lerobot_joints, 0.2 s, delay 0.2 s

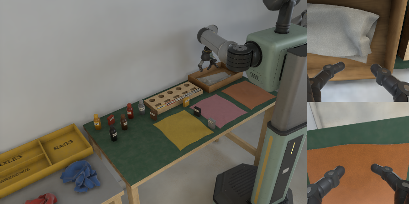R joints 96 57 -123 131 -66 -16 -25, 355 -263 69, 0 1 -100, -100 -9 0, 45, tips 0 -32 145, 23 103 129, 0 30 147, -23 102 129. L joints 90 -4 -110 50 -72 7 56, 652 -6 109, 11 2 -99, -1 100 2, 44, tips 0 32 145, 23 -97 134, 0 -30 146, -23 -102 129. Torso joints 776. Base. Camera -824 1104 1083, 75 -34 -57, -45 -89 -6
{"right_j1.pos": 95.9, "right_j2.pos": 56.8, "right_j3.pos": -122.6, "right_j4.pos": 131.3, "right_j5.pos": -66.1, "right_j6.pos": -15.6, "right_j7.pos": -24.9, "right_grip.pos": 35, "right_thumb_x.pos": 0.0, "right_thumb_y.pos": -32.0, "right_thumb_z.pos": 144.6, "right_index_x.pos": 23.0, "right_index_y.pos": 102.9, "right_index_z.pos": 129.0, "right_middle_x.pos": 0.0, "right_middle_y.pos": 30.3, "right_middle_z.pos": 146.6, "right_ring_x.pos": -23.0, "right_ring_y.pos": 102.4, "right_ring_z.pos": 129.0, "left_j1.pos": 90.4, "left_j2.pos": -4.3, "left_j3.pos": -109.7, "left_j4.pos": 49.6, "left_j5.pos": -72.3, "left_j6.pos": 6.9, "left_j7.pos": 56.3, "left_grip.pos": 35, "left_thumb_x.pos": 0.0, "left_thumb_y.pos": 31.6, "left_thumb_z.pos": 144.9, "left_index_x.pos": 23.0, "left_index_y.pos": -97.3, "left_index_z.pos": 133.7, "left_middle_x.pos": 0.0, "left_middle_y.pos": -30.4, "left_middle_z.pos": 146.3, "left_ring_x.pos": -23.0, "left_ring_y.pos": -101.9, "left_ring_z.pos": 129.4, "t1.pos": 775.8, "forward.pos": 0.0, "left.pos": 0.0, "turn_left.pos": 0.0}

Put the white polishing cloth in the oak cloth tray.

{"right_j1.pos": 95.9, "right_j2.pos": 56.8, "right_j3.pos": -122.6, "right_j4.pos": 131.3, "right_j5.pos": -66.1, "right_j6.pos": -15.6, "right_j7.pos": -24.8, "right_grip.pos": 35, "right_thumb_x.pos": 0.0, "right_thumb_y.pos": -32.5, "right_thumb_z.pos": 144.6, "right_index_x.pos": 23.0, "right_index_y.pos": 102.2, "right_index_z.pos": 129.1, "right_middle_x.pos": 0.0, "right_middle_y.pos": 30.3, "right_middle_z.pos": 146.5, "right_ring_x.pos": -23.0, "right_ring_y.pos": 102.4, "right_ring_z.pos": 128.9, "left_j1.pos": 88.8, "left_j2.pos": -3.9, "left_j3.pos": -109.7, "left_j4.pos": 48.9, "left_j5.pos": -71.2, "left_j6.pos": 5.5, "left_j7.pos": 58.2, "left_grip.pos": 25, "left_thumb_x.pos": 0.0, "left_thumb_y.pos": 23.8, "left_thumb_z.pos": 144.9, "left_index_x.pos": 23.0, "left_index_y.pos": -102.3, "left_index_z.pos": 129.2, "left_middle_x.pos": 0.0, "left_middle_y.pos": -23.8, "left_middle_z.pos": 146.2, "left_ring_x.pos": -23.0, "left_ring_y.pos": -102.2, "left_ring_z.pos": 129.2, "t1.pos": 775.8, "forward.pos": 0.0, "left.pos": 0.0, "turn_left.pos": 0.0}
